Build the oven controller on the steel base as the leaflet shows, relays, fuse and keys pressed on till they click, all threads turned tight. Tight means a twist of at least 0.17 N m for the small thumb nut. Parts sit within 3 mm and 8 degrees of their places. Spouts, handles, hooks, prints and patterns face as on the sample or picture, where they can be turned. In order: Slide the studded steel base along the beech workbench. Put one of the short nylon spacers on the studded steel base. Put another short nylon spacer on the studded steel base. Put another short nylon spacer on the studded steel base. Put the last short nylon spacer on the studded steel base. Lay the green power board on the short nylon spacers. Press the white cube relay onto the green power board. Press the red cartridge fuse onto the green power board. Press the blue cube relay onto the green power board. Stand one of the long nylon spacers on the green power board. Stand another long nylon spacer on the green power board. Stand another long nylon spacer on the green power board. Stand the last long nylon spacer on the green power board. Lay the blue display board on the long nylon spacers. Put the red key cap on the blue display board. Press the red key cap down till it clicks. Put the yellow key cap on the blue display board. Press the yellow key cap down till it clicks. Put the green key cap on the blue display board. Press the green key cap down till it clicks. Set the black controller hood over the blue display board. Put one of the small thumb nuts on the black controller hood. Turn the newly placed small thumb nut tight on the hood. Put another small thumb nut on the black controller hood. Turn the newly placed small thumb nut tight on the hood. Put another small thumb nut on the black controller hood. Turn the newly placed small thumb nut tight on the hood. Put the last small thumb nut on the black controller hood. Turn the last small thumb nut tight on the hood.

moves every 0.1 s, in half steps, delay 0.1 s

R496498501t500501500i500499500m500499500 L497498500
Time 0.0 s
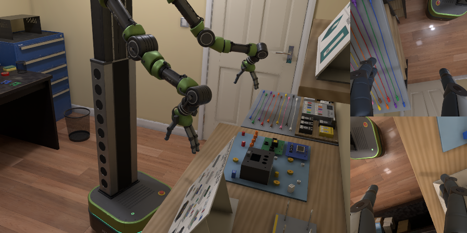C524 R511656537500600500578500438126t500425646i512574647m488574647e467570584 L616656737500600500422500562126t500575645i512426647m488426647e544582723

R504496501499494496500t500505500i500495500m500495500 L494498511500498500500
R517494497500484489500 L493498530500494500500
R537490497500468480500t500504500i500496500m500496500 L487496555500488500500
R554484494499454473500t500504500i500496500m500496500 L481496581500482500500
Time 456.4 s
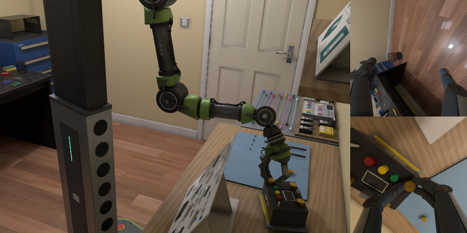C524 R594666492500600500451499587015t500484644i512515646m488515646e504604533 L345674707504574567489567427126t500575645i512426647m488426647e399606617

R497498499498632501500t500506498i500497499m500496499
R497498499498634501500
R497500499500634500500
R498500501500632500500t500507498i500495499
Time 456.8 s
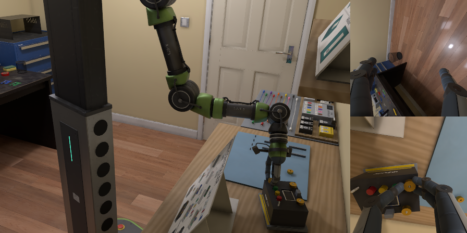C524 R593666492500600500528500596015t500484644i512516646m488516646e517601531 L345674707504574567489567427126t500575645i512426647m488426647e399606617

R498498501500622500500t500508497i500494498m500494498
R498498501499584503500t500509497m500493498
R499498498501542502500i500494498
Rt500507497i500495498m500495498
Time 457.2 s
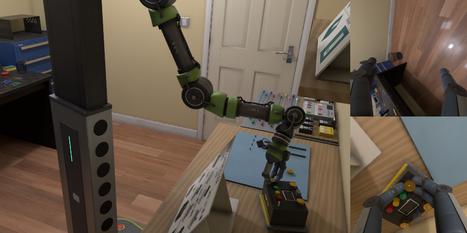C524 R593666492500600499580501560015t500484644i512516646m488515646e526597527 L345674707504574567489567427126t500575645i512426647m488426647e399606617

Rt500506498i500496499m500496499
Rt500507497i500495498m500495498
R500498500t500506498i500496499m500496499
R500492500t500502500i500499500m500499500
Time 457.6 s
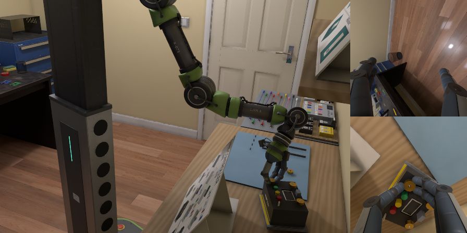C524 R593666492499600500581501558015t500483644i512516646m488515646e526597527 L345674707504574567489567427126t500575645i512426647m488426647e399606617

R500488500500488500500t500499500i500501500m500501500
R500490500500450500500t500498500i500502500m500502500
R500492500500408500500t500497500i500503500m500504500
R500496500500380500500i500503500
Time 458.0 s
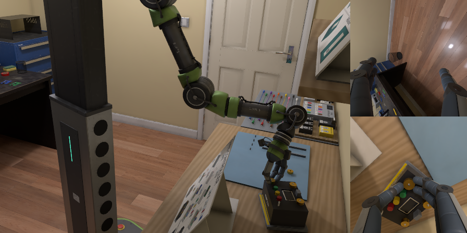C524 R594664492499600500565500576020t500480645i512518646m488517646e523599529 L346674707504574567489567427126t500575645i512426647m488426647e399606617

R498498501500370500500
R497500499500368500500t500499500i500502500m500502500
R497500499500368500500t500498500m500502500
R499500498499368498500i500501500m500502500
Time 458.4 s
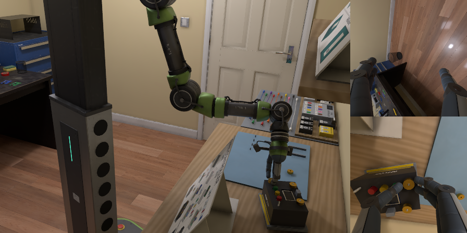C524 R594664492499600500492500600025t500479645i512521647m488520647e510603532 L345674707504574567489567427126t500575645i512426647m488426647e399606617

R499498498501368497500i500501500
R499498498501370497500
R499498498499380498500t500503500i500496500m500496500
R501504497499418496500t500504500i500495500m500495500
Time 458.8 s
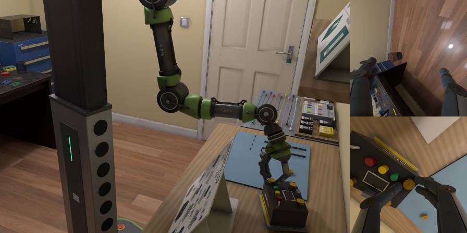C524 R594664492499600500425499566026t500478645i512521647m488521647e500605534 L345674707504574567489567427126t500575645i512426647m488426647e399606617

R499510498499458498500t500504500i500495500m500495500
R501510497t500504500i500496500m500496500
R499506498500506500500t500501499i500498499m500499499
R499502498500540500500t500504498i500496498m500497498
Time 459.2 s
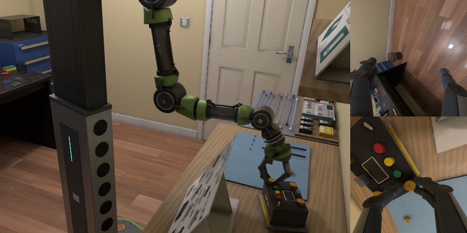C524 R594665492500600500414500552018t500482645i512518647m488517647e499605534 L345674707504574567489567427126t500575645i512426647m488426647e399606617

R497502499500580500500t500507497i500492497m500494497
R499502498500610500500i500493498m500494498
R499500496498626501500t500506498i500495499m500496499
R499500496498630501500t500507498m500496499
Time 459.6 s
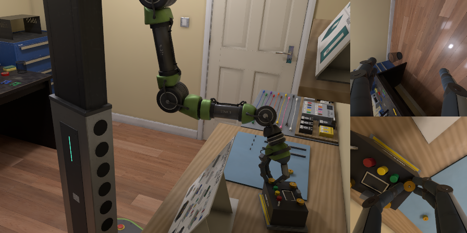C524 R594666492500600501454499589016t500483644i512517646m488515645e504605533 L345674707504574567489567427126t500575645i512426647m488426647e399606617

R497500499498634501500i500494498m500495499
R497500499497634499500t500508498i500493498
R497500499498634501500t500508497m500494498
R497500499500632500500i500493498
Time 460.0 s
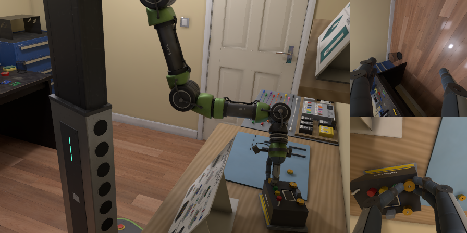C524 R593666492500600500532500595016t500483644i512517646m488515646e516601531 L345674707504574567489567427126t500575645i512426647m488426647e399606617

R498498501500628500500t500507497i500494498
R498494501500596500500t500503499i500497499m500498499
R500490500501550502500t500499500i500501500m500501500
R500488500501482502500t500498500i500502500m500502500
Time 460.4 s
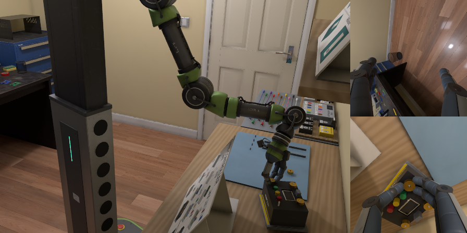C524 R593665492500600499580500560018t500482645i512517646m488516646e525597527 L346674707504574567489567427126t500575645i512426647m488426647e399606617

R500490500502424499500t500497500i500503500m500503500
R498496501502386499500i500503500m500503500
R497498499500370500500
R497498499500368500500i500502500m500503500 L497500499
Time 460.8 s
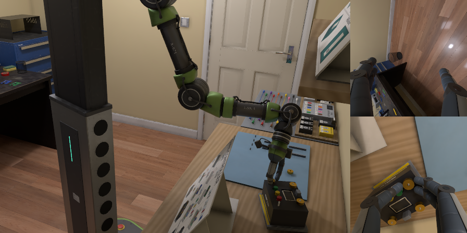C524 R594664492500600501537500593023t500479645i512520646m488519646e517601530 L345674707504574567489567427126t500575645i512426647m488426647e399606617

R499498498500368500500t500499500
R499500498499368498500t500498501m500502501
R499500498499368498500m500502501
R498500501499370498500
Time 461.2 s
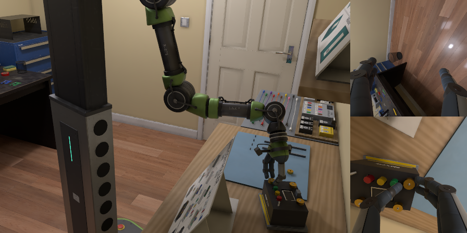C524 R594664492499600501460499592026t500478645i512521646m488521646e505604533 L345674707504574567489567427126t500575645i512426647m488426647e399606617

R499498498499374498500t500501500i500499500m500499500
R501502497499404498500t500505500i500496500m500495500
R501508496499446498500
R501510497t500505500i500496500m500495500
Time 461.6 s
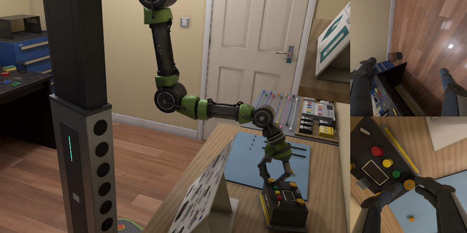C524 R594665492500600500415500553020t500481645i512519646m488518647e499605534 L345674707504574567489567427126t500575645i512426647m488426647e399606617

R499508498500498500500i500499500m500496500
R499502498500528500500t500502499i500499499m500498499
R497500499500568500500t500505497i500496498m500496498
R497500499500604500500t500507497i500494498m500494498
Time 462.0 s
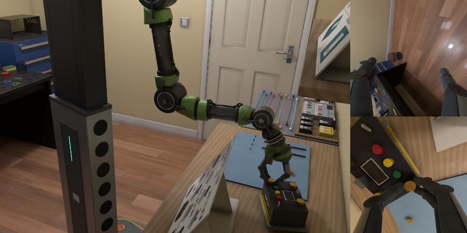C524 R594666492499600500423499563016t500483645i512517646m488516646e500605534 L345674707504574567489567427126t500575645i512426647m488426647e399606617

R497500497499622498500t500506498i500496499m500496498
R497500497497630499500t500506498m500496499
R497498499498634501500t500507497i500496499
R497498499498634501500t500508497i500495499m500494498
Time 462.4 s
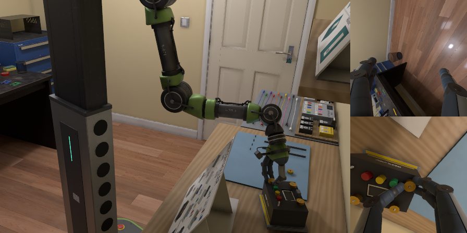C524 R593666492500600501486499599015t500484644i512516645m488516646e508604533 L345674707504574567489567427126t500575645i512426647m488426647e399606617

R497498499498634501500
R498498501498632501500i500495499
R498498501501632502500t500509497i500494498
R498494501501608502500t500504499i500497499m500497499
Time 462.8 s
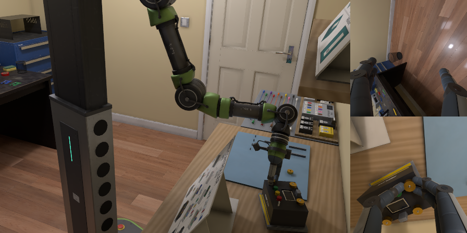C524 R593666492501600499561500579014t500484644i512516646m488515646e521599529 L345674707504574567489567427126t500575645i512426647m488426647e399606617

R500490500501566502500t500501500i500501500m500501500
R500488500501502502500t500499500i500502500m500502500
R502488499502440499500t500498500i500503500m500503500
R500492500502396499500t500498499i500503500m500503500
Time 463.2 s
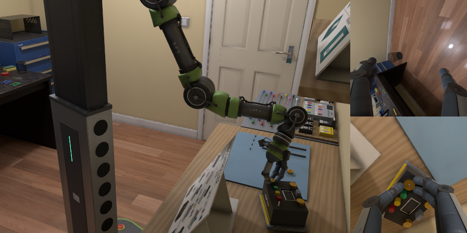C524 R594665492500600500572500569019t500481645i512518646m488517646e524598528 L346673707504574567489567427126t500575645i512426647m488426647e399606617

R498496501500374500500i500502500
R498498501500368500500i500501500
R497500499500368500500m500501500
R499500498500368500500t500498500i500501500m500502500
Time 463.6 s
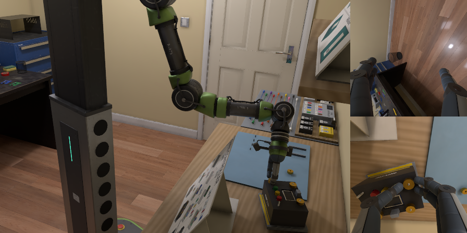C524 R594664492499600501504499600022t500480644i512520646m488519646e512603532 L345674707504574567489567427126t500575645i512426647m488426647e399606617

R499500498499368498500t500498501m500503501
R499500498499368498500t500498501
R497500499499372498500t500498501i500501501
R499500498499392498500t500504501i500497501m500495500
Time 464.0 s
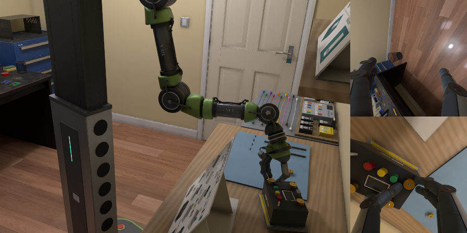C524 R594665493499600500432499574026t500478645i512521646m488521647e501605534 L345674707504574567489567427126t500575645i512426647m488426647e399606617

R501506497499434498500
R501510497t500505500i500495500m500495500
Rt500501499i500499499m500499499
R499504498500518500500t500504498i500497499m500497499
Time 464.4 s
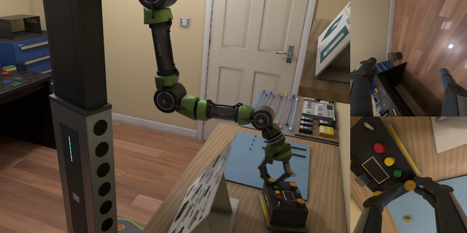C524 R594666492500600500414500551019t500482645i512518647m488518647e499605534 L345674707504574567489567427126t500575645i512426647m488426647e399606617

R497502497500556500500t500507497i500494498m500495498
R497500497500594500500t500509497i500493498m500493498
R497500497500618500500t500507497
R497500499497628499500t500506498i500496499
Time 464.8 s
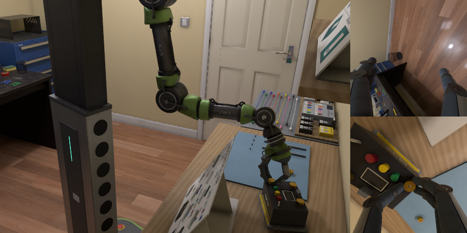C524 R594666492499600501444499583015t500484644i512516646m488516646e503605533 L345674707504574567489567427126t500575645i512426647m488426647e399606617

R497500499497632499500i500497499m500496499
R497498499497634499500
R497498499500634500500
R497498499500632500500m500495498
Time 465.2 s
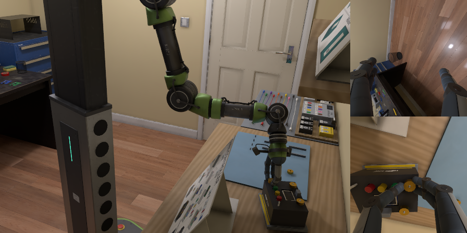C524 R593666492500600500520500598016t500483644i512516646m488516646e514602531 L345674707504574567489567427126t500575645i512426647m488426647e399606617

R498500501501632502500t500507498i500495499m500494498
R498498501501620502500t500508497m500493498
R498498501501580502500t500509497i500495498
Ri500494498
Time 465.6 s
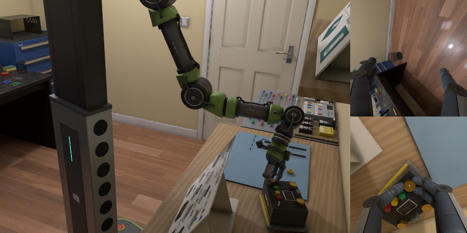C524 R593666492500600500579500562015t500484644i512516646m488515646e525597527 L345674707504574567489567427126t500575645i512426647m488426647e399606617

R500498500500510500500t500507498i500496499m500496499
hold
Rt500506498i500497499
R500498500t500504499i500498499m500497499
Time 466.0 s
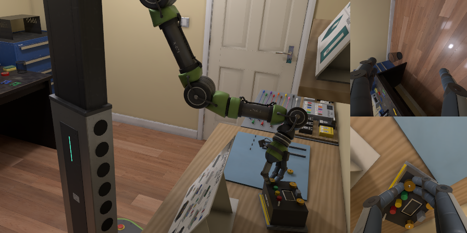C524 R593666492500600499581501558015t500483645i512516646m488516646e526597527 L345674707504574567489567427126t500575645i512426647m488426647e399606617

R500492500t500501500i500499500m500499500
R500488500500484500500t500499500i500501500m500501500
R500490500500446500500t500498500i500503500m500503500
R500494500502404499500t500497500i500504500m500504500
R500496500502378499500t500498499
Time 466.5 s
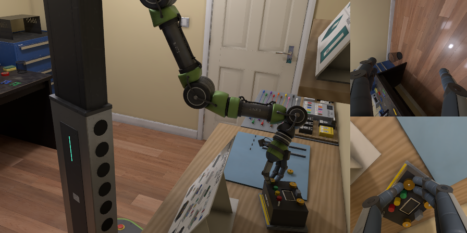C524 R593665492500600500570500571020t500480645i512518646m488517646e522599529 L346674707504574567489567427126t500575645i512426647m488426647e399606617

R497498499500370500500i500502500
R497498499498368501500t500499500i500501500m500502500
R497500499499368498500i500501500m500502500
R499500498499368498500t500499501i500501500
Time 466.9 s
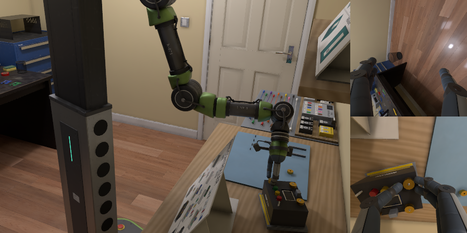C524 R594664492499600500500500600025t500478645i512520646m488520646e510603532 L345674707504574567489567427126t500575645i512426647m488426647e399606617

R499500498499370498500i500501500
R499498498499370498500t500499500i500501500m500501500
R499500498499382498500t500505500i500496500m500495500
R501504496499420498500t500505500m500495500
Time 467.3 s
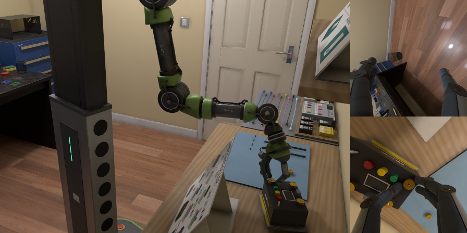C524 R594664493499600500430499571027t500478645i512521646m488521646e500605534 L345674707504574567489567427126t500575645i512426647m488426647e399606617

R501510497t500505500i500496500
Rt500501500m500499500
R499506498500508500500t500502499i500498499m500498499
R497502499500546500500t500506497i500495498m500496498
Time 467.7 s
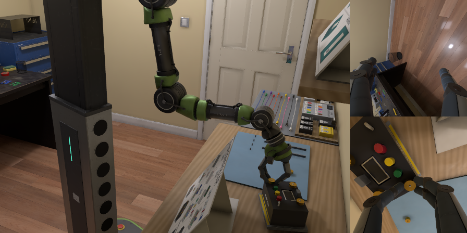C524 R594666492500600500414500551019t500482645i512519647m488517647e499605534 L345674707504574567489567427126t500575645i512426647m488426647e399606617

R497502499500584500500t500509496i500492497m500493497
R497500499500614500500t500507497i500495498m500495498
R497500497500626500500t500506498i500496499m500497499
R497500499498632501500t500507498i500495499m500496499
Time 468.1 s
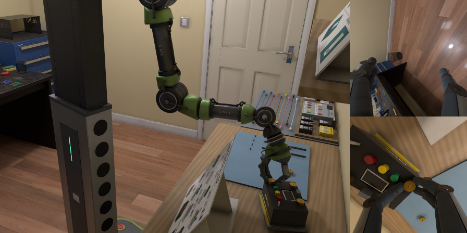C524 R594666492500600501448499585016t500483644i512517646m488516645e504604533 L345674707504574567489567427126t500575645i512426647m488426647e399606617

R497500499498632501500t500508497m500495499
R497500499498634501500t500509497i500494498
R497500499498634501500
R498498501498634501500
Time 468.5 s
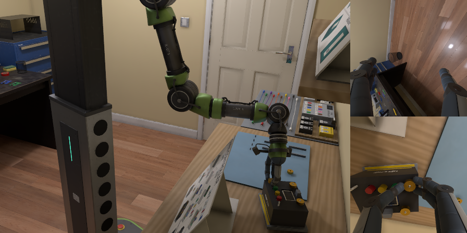C524 R593666492501600500524500597016t500484644i512517646m488516646e516601531 L345674707504574567489567427126t500575645i512426647m488426647e399606617

R498498501501628502500t500507498i500495499m500496499
R498494501501592502500t500503499i500498499m500499499
R500488500501544502500t500499500i500501500m500501500
R500488500501474502500t500498500i500502500m500502500
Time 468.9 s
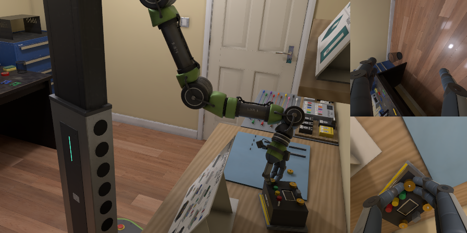C524 R593666492500600499579500561017t500483645i512518646m488516646e525597527 L345674707504574567489567427126t500575645i512426647m488426647e399606617

R500490500503420501500t500498500i500503500m500503500
R498496501503384501500
R498498501500370500500i500501500
R497498499500368500500
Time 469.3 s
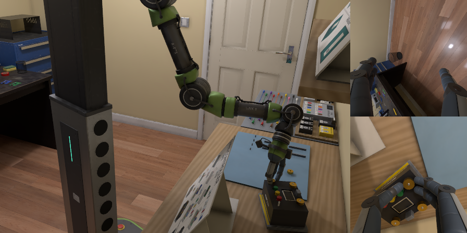C524 R594665492500600501545500590022t500480645i512520646m488519646e517601531 L345674707504574567489567427126t500575645i512426647m488426647e399606617

R497500499499368498500t500500499
R499500498500368500500t500499500m500501500
R499500498499368498500t500498500i500501500m500502500
R500498500499370498500t500498501m500502501
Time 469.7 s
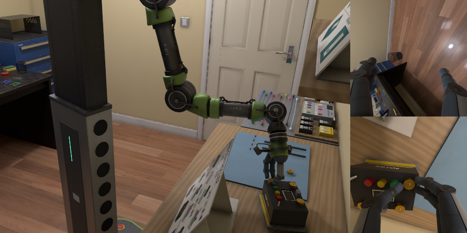C524 R594665492499600501467499594023t500480645i512520646m488520646e505604533 L345674707504574567489567427126t500575645i512426647m488426647e399606617

R499500498499376498500t500500501i500499501m500499501
R499504498499408498500t500503501i500497501m500496501
R501508497499450498500t500504500i500496500m500495500
R499510498t500505500i500495500m500495500
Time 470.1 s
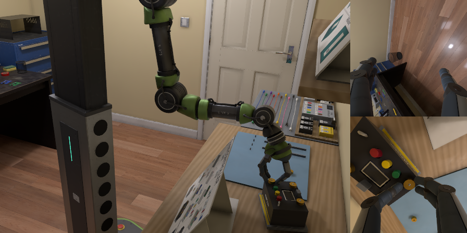C524 R594665492499600500416500554022t500480646i512519647m488519647e499605534 L345674707504574567489567427126t500575645i512426647m488426647e399606617

R499506498500500500500t500502499i500498499m500498499
R497502499500534500500t500505498i500496498m500496498
R497502499500572500500t500508496i500493497m500493497
R497500499500606500500t500509497i500493498
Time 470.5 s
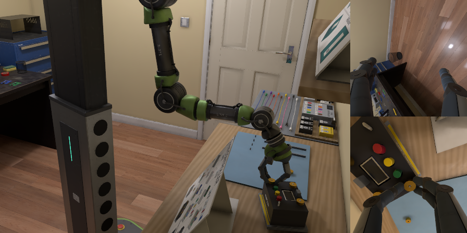C524 R594666492499600500419500559016t500483645i512517646m488516646e500605534 L345674707504574567489567427126t500575645i512426647m488426647e399606617

R499500496500624500500
R497500497498630501500t500509497
R497498499498634501500
R497498499498634501500
